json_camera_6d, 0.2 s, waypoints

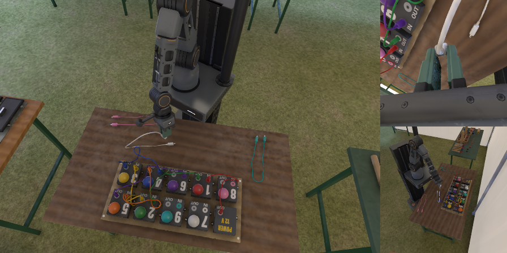R -108 26 998, 3 75 66, -57 -53 63, 13. Base. Camera 1058, 3 -53 -84
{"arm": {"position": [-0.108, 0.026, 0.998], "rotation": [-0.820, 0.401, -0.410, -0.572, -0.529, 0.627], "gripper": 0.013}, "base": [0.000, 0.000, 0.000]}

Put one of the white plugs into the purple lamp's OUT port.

{"arm": {"position": [-0.095, 0.048, 0.992], "rotation": [-0.674, 0.455, -0.582, -0.738, -0.445, 0.507], "gripper": 0.000}, "base": [0.000, 0.000, 0.000]}
